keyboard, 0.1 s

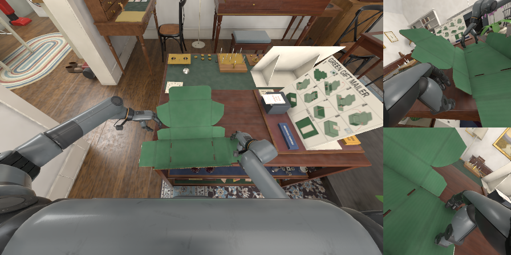R 232 650 294, -7 100 2, 0 -2 100, 75, tips 17 4 124, 28 91 125, 6 101 125, -17 92 121. L -198 623 391, 32 94 -13, -88 24 -41, 32, tips 16 -23 123, 26 -71 125, 6 -70 125, -15 -71 121. Base. Head 0 58. Camera 1469, 0 85 53, 100 0 0

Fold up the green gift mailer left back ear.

R> z2 middle 0 -2 0 L> d4 f3 s4 k2 q3 l2
